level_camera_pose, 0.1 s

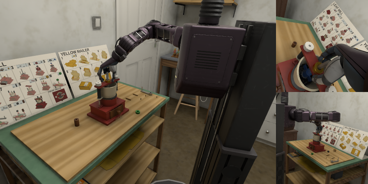R -141 309 775, 1 100 -1, -100 1 6, 39, tips 13 12 104, 20 65 105, 5 63 105, -9 35 48, -18 34 44. Base. Camera 523, 2 43 90, 100 -5 0
R465577444501600499400501506039t500500500i500500500m500500500r500500500l500500500 B500500500

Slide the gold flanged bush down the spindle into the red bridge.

R465577444501600499400501506042i500503499m500503500r500498504l500499503
